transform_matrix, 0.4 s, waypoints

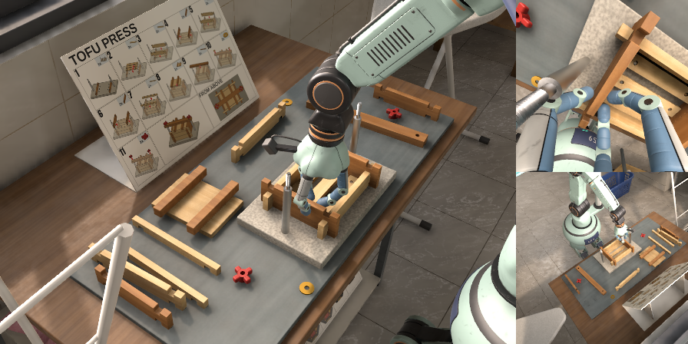R 325 96 85, 3 7 -100, -1 -100 -7, 19, tips 0 -22 146, 12 10 144, -11 10 144. Base. Camera -28 767 848, 43 -60 -68, -81 -59 1
matrix: 0.999 -0.010 0.035 0.325 -0.012 -0.997 0.070 0.096 0.034 -0.071 -0.997 0.085; gripper: 0.019; thumb: 0.000 -0.022 0.146; index: 0.012 0.010 0.144; middle: -0.011 0.010 0.144
base: 0.000 0.000 0.000

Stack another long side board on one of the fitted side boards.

matrix: 0.999 -0.010 0.035 0.325 -0.012 -0.997 0.070 0.095 0.034 -0.071 -0.997 0.094; gripper: 0.029; thumb: 0.000 -0.024 0.146; index: 0.019 0.011 0.146; middle: -0.019 0.011 0.147
base: -0.001 0.000 0.000
